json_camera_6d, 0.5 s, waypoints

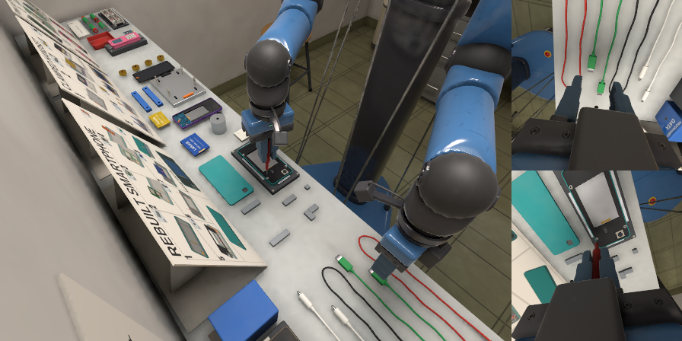R 26 -38 667, 2 63 78, 92 -32 23, 13. L 234 156 513, 2 62 78, -78 50 -37, 43. Base. Camera 605, -2 -63 -78
{"right": {"position": [0.026, -0.038, 0.667], "rotation": [-0.398, -0.710, 0.580, 0.917, -0.324, 0.233], "gripper": 0.013}, "left": {"position": [0.234, 0.156, 0.513], "rotation": [0.620, 0.605, -0.500, -0.785, 0.495, -0.373], "gripper": 0.043}, "base": [0.000, 0.000, 0.000]}

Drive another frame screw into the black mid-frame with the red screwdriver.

{"right": {"position": [0.000, -0.089, 0.694], "rotation": [-0.884, -0.349, 0.311, 0.467, -0.695, 0.547], "gripper": 0.000}, "left": {"position": [0.234, 0.156, 0.513], "rotation": [0.619, 0.605, -0.500, -0.785, 0.495, -0.373], "gripper": 0.043}, "base": [0.000, 0.000, 0.000]}
